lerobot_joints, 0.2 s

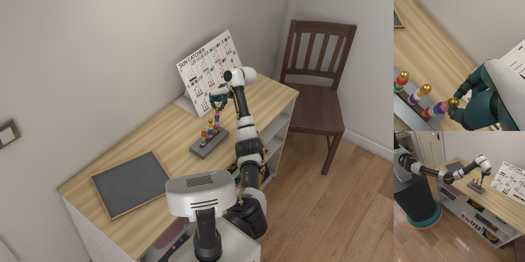R joints 66 53 58 57 -98 -39, 527 -607 997, 0 1 -100, 95 32 0, 4, tips 16 33 124, 16 59 126, 7 45 63, -10 43 56, -22 42 51. Torso joints 257. Base. Camera -227 303 2063, 48 -50 -72, -72 -70 0
{"j1.pos": 66.0, "j2.pos": 53.0, "j3.pos": 57.8, "j4.pos": 57.0, "j5.pos": -97.6, "j6.pos": -39.2, "grip.pos": 4, "thumb_x.pos": 15.8, "thumb_y.pos": 33.1, "thumb_z.pos": 124.3, "index_x.pos": 15.6, "index_y.pos": 59.2, "index_z.pos": 125.7, "middle_x.pos": 6.6, "middle_y.pos": 44.7, "middle_z.pos": 63.3, "ring_x.pos": -9.9, "ring_y.pos": 42.9, "ring_z.pos": 55.8, "little_x.pos": -21.7, "little_y.pos": 41.8, "little_z.pos": 50.6, "t1.pos": 256.8, "forward.pos": 0.0, "left.pos": 0.0, "turn_left.pos": 0.0}

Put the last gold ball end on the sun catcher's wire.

{"j1.pos": 66.2, "j2.pos": 53.0, "j3.pos": 57.5, "j4.pos": 56.9, "j5.pos": -97.6, "j6.pos": -39.5, "grip.pos": 0, "thumb_x.pos": 16.8, "thumb_y.pos": 40.1, "thumb_z.pos": 122.2, "index_x.pos": 16.6, "index_y.pos": 52.2, "index_z.pos": 123.7, "middle_x.pos": 6.5, "middle_y.pos": 44.1, "middle_z.pos": 63.8, "ring_x.pos": -10.2, "ring_y.pos": 42.3, "ring_z.pos": 56.1, "little_x.pos": -21.3, "little_y.pos": 41.8, "little_z.pos": 50.6, "t1.pos": 256.8, "forward.pos": 0.1, "left.pos": 0.1, "turn_left.pos": 0.0}
